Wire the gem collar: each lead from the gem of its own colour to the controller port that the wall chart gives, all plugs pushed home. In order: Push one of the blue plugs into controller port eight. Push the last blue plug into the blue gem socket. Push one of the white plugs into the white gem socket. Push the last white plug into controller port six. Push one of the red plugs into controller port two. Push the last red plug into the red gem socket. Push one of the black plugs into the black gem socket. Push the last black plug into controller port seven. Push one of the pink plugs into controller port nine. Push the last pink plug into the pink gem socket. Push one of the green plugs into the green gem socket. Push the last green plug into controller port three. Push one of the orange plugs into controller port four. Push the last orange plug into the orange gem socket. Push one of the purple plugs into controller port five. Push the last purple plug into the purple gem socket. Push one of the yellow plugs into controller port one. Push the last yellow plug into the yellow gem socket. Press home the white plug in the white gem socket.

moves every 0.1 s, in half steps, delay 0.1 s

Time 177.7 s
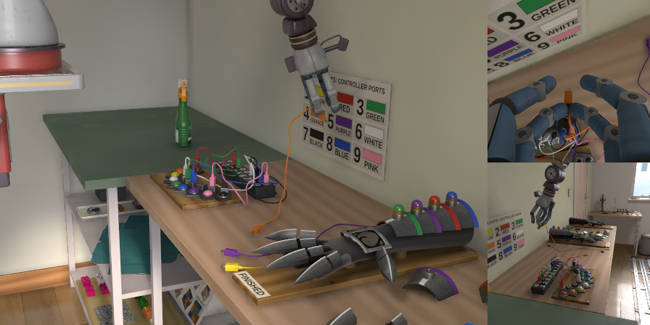C515 R542558590527595516509514401027t518479647i518521647m482507644r482491645e478418557

R439526569493494539500
R437528564493494539500
R435532560492494538500
R434538559489492538500
R429546558489492538500
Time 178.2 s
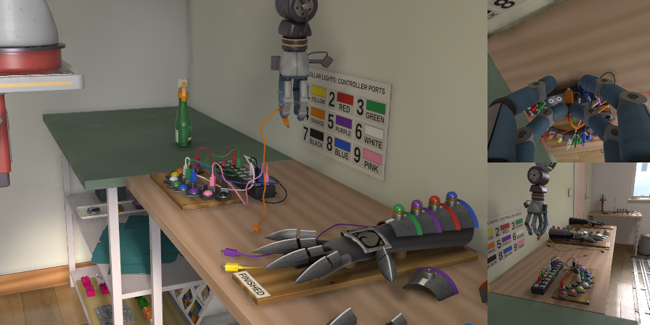C515 R524566607493599508511509401027t518479647i518521647m482507644r482491645e478429569

R429552558487492536500
R433566553487492534500
R441578547487492531500
R456582533488496526500
R470576519492498519500
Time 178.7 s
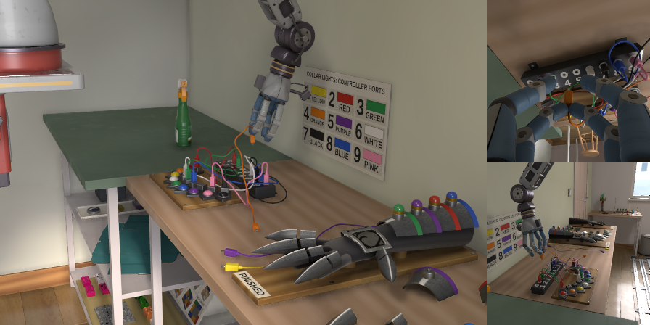C515 R507583619464593496515501401027t518479647i518521647m482507644r482491645e480454582

R482558508495498512500
R489538504499500507500
R497518500500500503500
hold
R500500500
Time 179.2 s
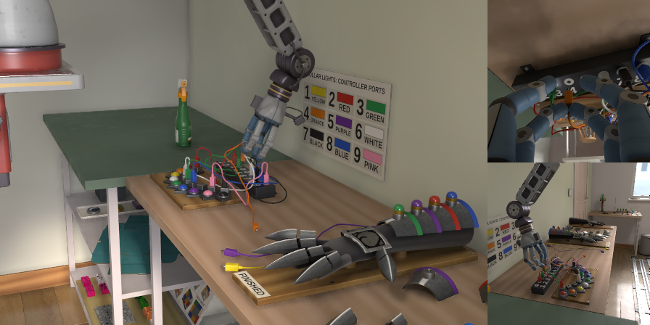C515 R505592620458591493516500401027t518479647i518521647m482507644r482491645e481465584

R500500500
hold
R498504499503500497500
R497510497505500494500
R497512497
R500510500
